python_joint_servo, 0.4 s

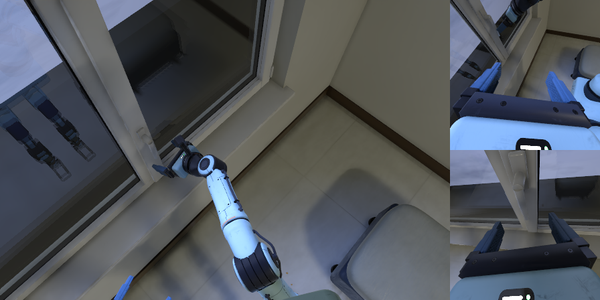R joints -43 36 -73 84 75 38 105, 612 -239 1131, 80 17 -57, 21 -98 0, 94. L joints -48 -19 -21 108 10 52 114, 315 64 1267, 39 -72 -57, -92 -28 -27, 94. Torso joints 337. Camera 147 -29 2169, 30 -31 -90, -72 -69 0
right.servo_j([-0.754, 0.635, -1.268, 1.468, 1.316, 0.658, 1.835])
right.gripper.move(0.094)
left.servo_j([-0.832, -0.333, -0.360, 1.887, 0.180, 0.905, 1.991])
left.gripper.move(0.094)
torso.move(0.337)

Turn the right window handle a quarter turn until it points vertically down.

right.servo_j([-0.855, 0.572, -1.355, 1.516, 1.238, 0.676, 1.874])
left.servo_j([-0.832, -0.334, -0.359, 1.887, 0.179, 0.904, 1.992])
